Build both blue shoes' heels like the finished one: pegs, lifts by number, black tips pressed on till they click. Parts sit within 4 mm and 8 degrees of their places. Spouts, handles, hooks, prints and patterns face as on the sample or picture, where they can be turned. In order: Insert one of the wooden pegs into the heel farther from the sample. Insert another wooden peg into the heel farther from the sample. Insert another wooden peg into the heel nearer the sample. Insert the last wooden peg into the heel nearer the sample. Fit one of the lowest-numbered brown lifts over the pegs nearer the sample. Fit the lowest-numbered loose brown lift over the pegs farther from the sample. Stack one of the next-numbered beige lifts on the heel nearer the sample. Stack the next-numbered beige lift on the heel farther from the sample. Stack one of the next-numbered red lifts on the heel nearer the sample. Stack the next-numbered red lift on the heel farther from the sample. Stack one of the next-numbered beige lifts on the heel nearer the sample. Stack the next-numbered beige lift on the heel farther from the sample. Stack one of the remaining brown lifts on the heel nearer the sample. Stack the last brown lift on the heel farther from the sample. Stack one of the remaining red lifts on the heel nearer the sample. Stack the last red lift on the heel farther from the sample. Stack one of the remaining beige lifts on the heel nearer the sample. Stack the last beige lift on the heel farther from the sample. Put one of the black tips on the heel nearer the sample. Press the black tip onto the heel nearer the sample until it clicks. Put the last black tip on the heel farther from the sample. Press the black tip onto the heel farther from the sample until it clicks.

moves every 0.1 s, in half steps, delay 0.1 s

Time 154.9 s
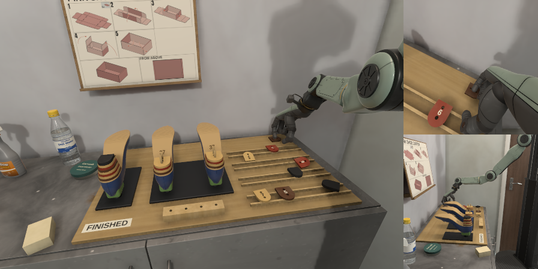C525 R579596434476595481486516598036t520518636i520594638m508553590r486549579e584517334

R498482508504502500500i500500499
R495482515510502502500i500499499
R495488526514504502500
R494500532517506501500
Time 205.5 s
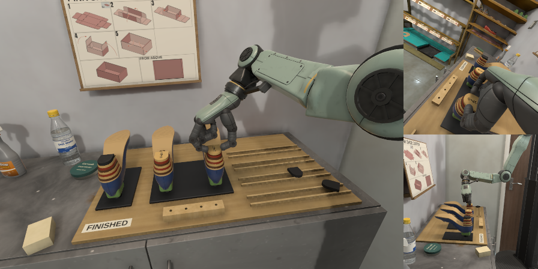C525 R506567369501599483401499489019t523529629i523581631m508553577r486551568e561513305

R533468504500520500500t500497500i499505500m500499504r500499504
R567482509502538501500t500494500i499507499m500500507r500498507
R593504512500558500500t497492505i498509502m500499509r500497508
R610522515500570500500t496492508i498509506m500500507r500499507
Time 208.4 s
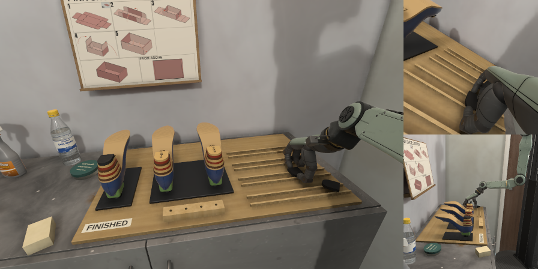C525 R572598379486599498488500599024t522525629i522584631m508552589r486549580e571520270

Rt501505499i501496498m500500498r500500498
R500496500t501508498i501493497m500500496r500500496
R500468500t501509498i501491497
R496438500t500509497i501491497m500500496r500500496
R481414498m500500496r500500497
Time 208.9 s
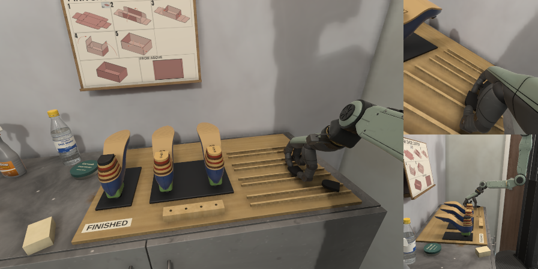C525 R572595379486599498488500599022t522527629i523583630m508552586r486549576e571520269

R460402495t501509497m500500496r500500497
R432414491m500500496r500501497
R406436490499502502500
R393458488t500509497m500500496r500501497
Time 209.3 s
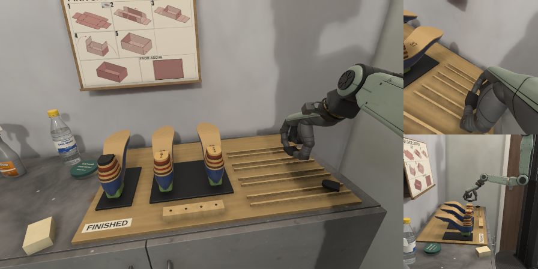C525 R563576378487599498488500599022t523527629i523583630m508552581r486549573e570520264

R391472487
R389478487m500501497r500501497
R389478487
R389476487
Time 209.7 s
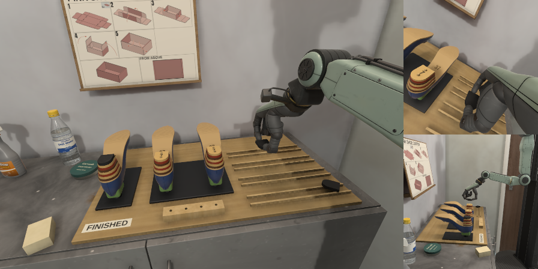C525 R542569376487599498489500599022t523527629i523583630m508553577r486550570e573519263

R388476486m500501499r500501499
R386478485
R381476487499500502500
R377474485
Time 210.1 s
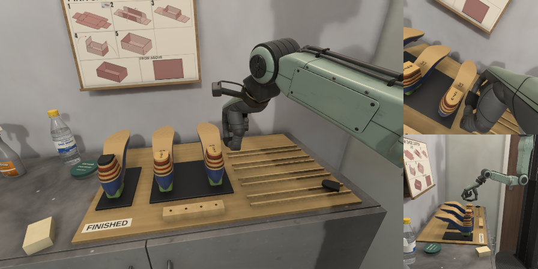C525 R514563372487599498489500599022t523527629i523583630m508554576r486551568e572520269

R375474484
R378476483
R388484486
R402498488
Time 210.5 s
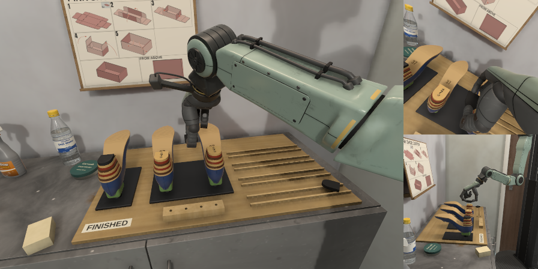C525 R487558368487599498490500599022t523527629i523583630m508554575r486552568e562519280

R427518491
R454532494
R479532497
R495524497501502503500
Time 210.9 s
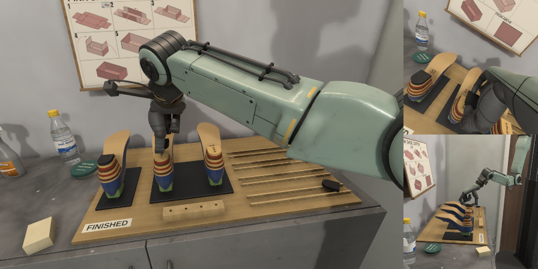C525 R470561366487599498489501599022t523527629i523583630m508554575r486552568e552517285

R500512500
R500504500500500500500
hold
hold
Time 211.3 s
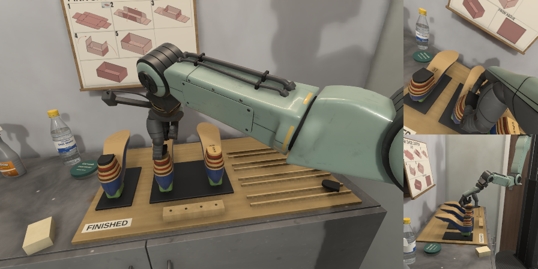C525 R469564366486599498490500600023t523527629i523583630m508554575r486552568e552517285

hold
R500502500502498490500
R499506502502496481500
R497508501
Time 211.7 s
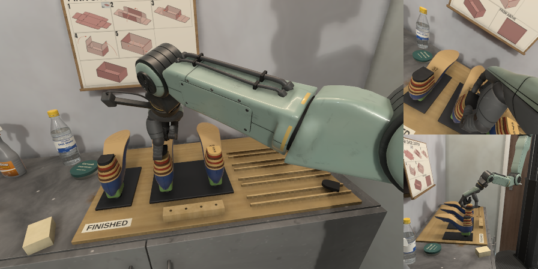C525 R469564366489599499489500599023t523527629i523583630m508554575r486552568e551517285

R498510499500498496500
R500506500
R500504500
R500508500
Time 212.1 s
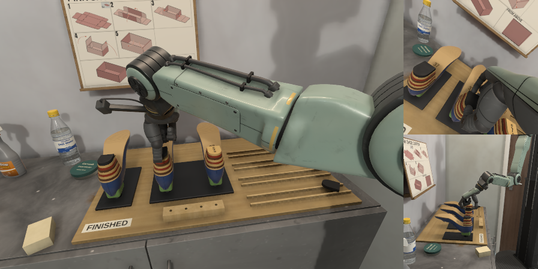C525 R469566366495600499488500599023t523527629i523583630m508554575r486552568e549516287

R500510500
R500510500
hold
hold
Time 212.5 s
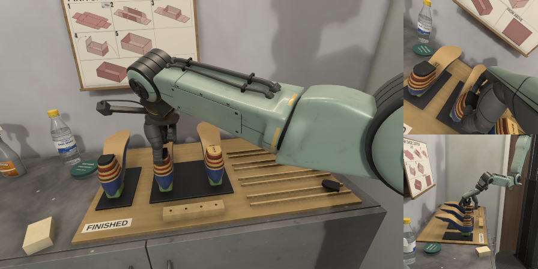C525 R469567366495600499488500599023t523527629i523583630m508554575r486552568e549516286

R500502500t500507497i501493498
R500498500t500502499i501497499
R500498500t500499500i500501500
R500494500
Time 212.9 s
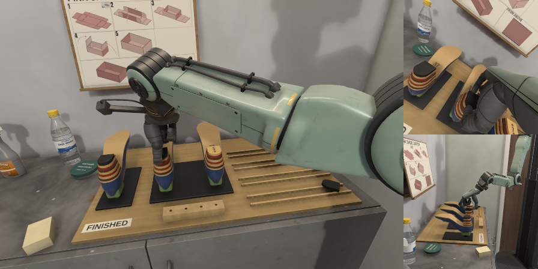C525 R469567366495600499488500599023t522527629i523584630m508554575r486552568e549516286

R500488500t500498500
R500484500i500501500
R500484500t499496500i499504500m500499505r500498504
R500488500i499505500m500499507r500497507
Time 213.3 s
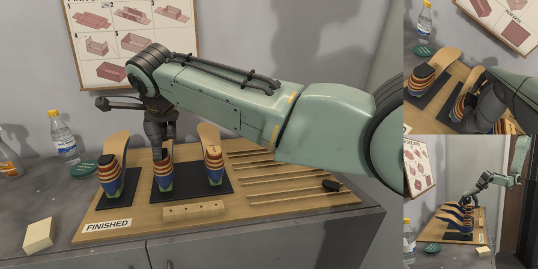C525 R469564366495600499488500599025t522525629i523585630m508554575r486552568e549516286

R500494500m500500507r500497508
Rm500500507r500499507
Rm500500506r500500505
Rm499499506
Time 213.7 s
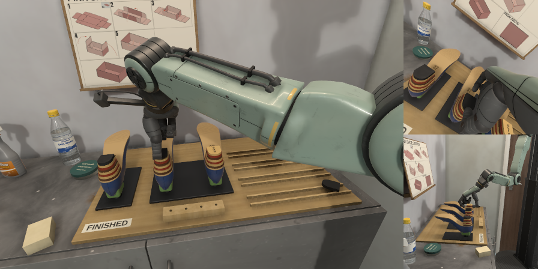C525 R469563366495600499488500599030t521522629i522590630m508553583r486548576e549516287

Rr500500502
hold
Rm500500501
hold
Rt500502500i500499500
R502500501503500499500t501505500i501495500
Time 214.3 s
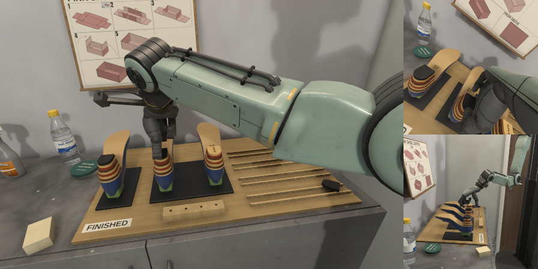C525 R469563366495600499488500599030t521522629i522590630m508553590r486548579e549516287

hold
R502502501503500499500i501495500
R502502501503500499500t500504500i500495500
R503502499503500499500i500495500
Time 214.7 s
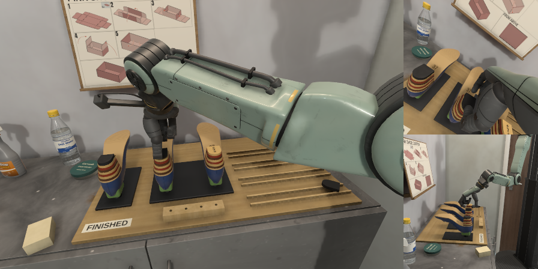C525 R469563366496600501488499599022t522527629i523584630m508553590r486548579e549516286

R503502499503500499500t500503500i500495500
R503502499503500497500t500503500i501495500
R502502501503500497500t500503500i501495500
R502502501503502499500t500503500i501495500
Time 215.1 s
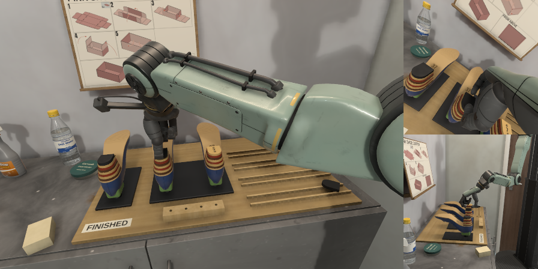C525 R470563366497600503488496599015t522531629i523578631m508553590r486548579e550516286

R503502499504500500500t500503500i500495500
Rt500503500i500495500
R502500501503500499500t500504500i500495500
R502502501503502497500t500504500i501495500
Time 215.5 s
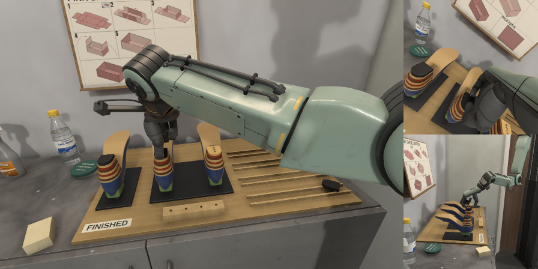C525 R470564366498600506488494599008t522535629i524572631m508553590r486548579e550517285

Rt500504500i501495500
R500502500503500499500t500504500i501495500
R502502501504500500500i501495500
R503504499t500504500i500495500
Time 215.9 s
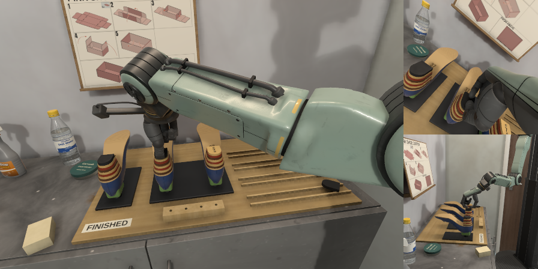C525 R470564367499600508488492599001t523540629i525566631m508553590r486548579e550517285

R503508499t500505500
R500510500t500505500
R500514500t500505500
R500520500t500504500
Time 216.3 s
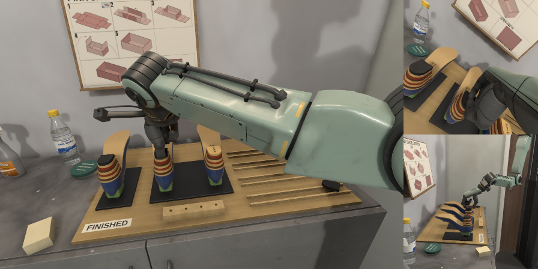C525 R471565367499600509488491599000t522544629i525563631m508552590r486548579e551517284

R502524501t500504500
R501528503
R501534503t500503501
hold
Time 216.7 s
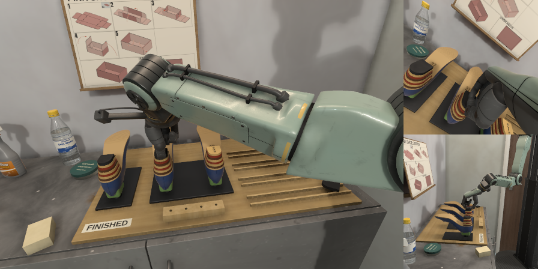C525 R471566367498599510489490599000t522547627i525562630m508552590r486548579e551517284

hold
hold
R502520501t500495502i499508502
R502506501t500490502i498513501
R501498503t500484502i497518501
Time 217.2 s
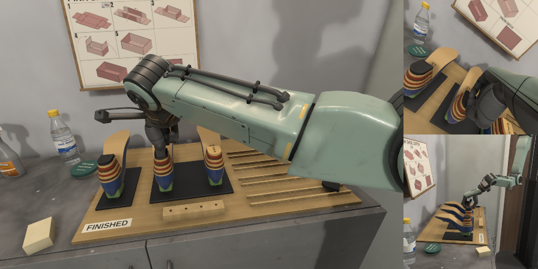C525 R471566366497599510489490599000t522548627i525563630m508553590r486548579e551517284

R500492500t500479503i497520500
R501492498497500501500t501479502i498515499
R499494497496500505500t501479501i499508500
R497496501497500505500t499489499i499505501
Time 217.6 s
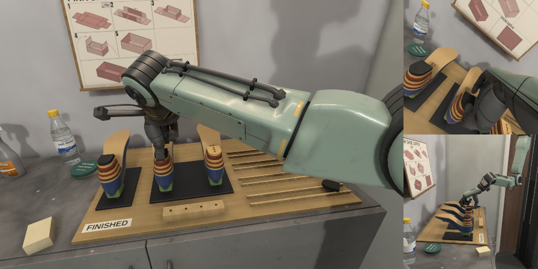C525 R471565367498600508488492599022t522528630i522586630m508553590r486548579e551517284

R497500501496500505500t498498502i499504503
R497500501496500505500t498503502i499503503
R497496501495498506500t500504502
R498496499495498506500
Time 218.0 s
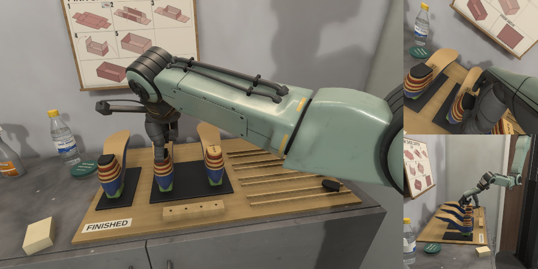C525 R470564367494600505489494599034t521519631i521592632m508553590r486548579e551517285

R500498500497500505500t500501500
R500498500497500505500
R497498501495500506500
R497498501495500506500
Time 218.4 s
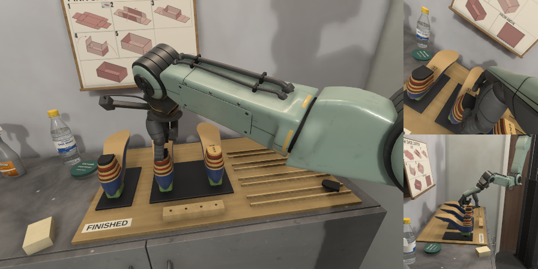C525 R470564366490599502488497599032t521521631i521592633m508553590r486548579e552517285

R498498499496500505500
hold
hold
R500512500t501501497i501498497
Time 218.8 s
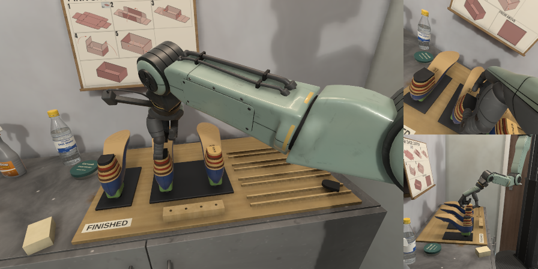C525 R469563366487599499488500599032t521521631i521592633m508553590r486548579e552517285

R500522500t501505497i501495497
R500520500
R500510500i501496499
Ri500495500
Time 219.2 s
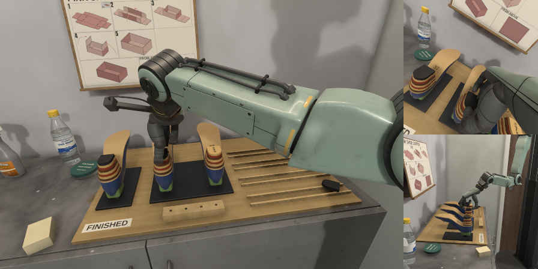C525 R469567366487599499488500599026t522525629i522588630m508553590r486548579e553517285

Rt500501500i500495500
Rt500504500i500495500
Rt500503500i500501500
Ri500497499m500500499r500500499
Rt501506498i501494497m500499496r500500497
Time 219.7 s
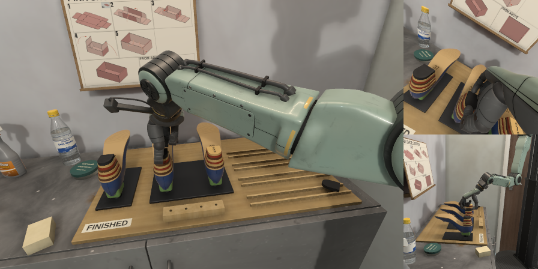C525 R469567366487599499488500599023t522527629i522584631m508553590r486548579e553517285

Rt501508497i502490496r500500496
R501500503m500500496
R499498502t501509497m500500496r500500497
R499496502i501490497r500500497
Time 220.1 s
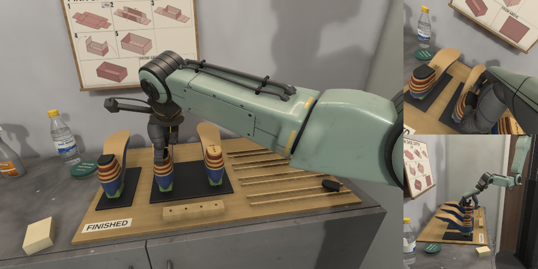C525 R469567366487599499488500599022t523527629i523584630m508552585r486548576e553517285

Rm500500496r500500497
R499496502t500509497m501500496r500501497
Rr500501497
Rm500500496r500501497
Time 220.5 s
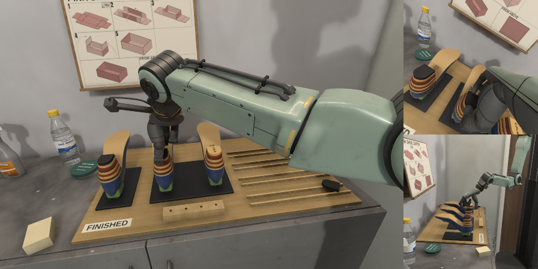C525 R469567366487599499488500599022t522527629i523583631m508552580r486549572e553517285

hold
Rt500507497i501493497r500501498
R500494500t500502499i500498499m500500501r500500501
R500492500t500499500i500501500m501500502
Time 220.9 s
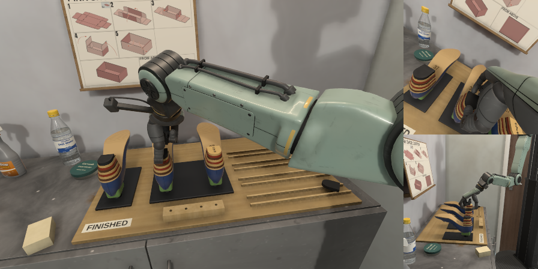C525 R469567366487599499488500599022t522527629i523583631m508552577r486550569e553517285

R500486500
R502476501t500498500i500502500
R513462500500506500500t500498500i500503500m500500502r500499502
R529454498500514500500t499495501i499506500m499500506r500499505
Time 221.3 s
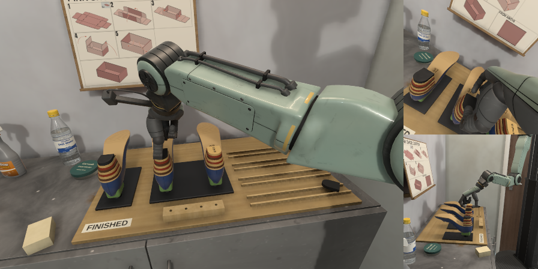C525 R469562366486599499489499599024t522526629i523585631m509552579r486550571e552517285

R556468497498530499500t496493507i498508505m499500507r500499507
R583488496498544499500i498507506m499500507r500500506
R604510495500554500500t497497504m500500505r500500504
R617524494500560500500t499499501
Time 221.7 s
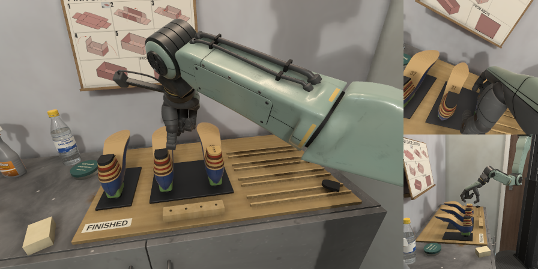C525 R484556366486599502515500599035t519519636i521593636m508552587r486548578e556518282

R622530494498564499500r500500501
R622532494499566497500r500500501
R619532495499564497500t502500500
R619532495499564497500
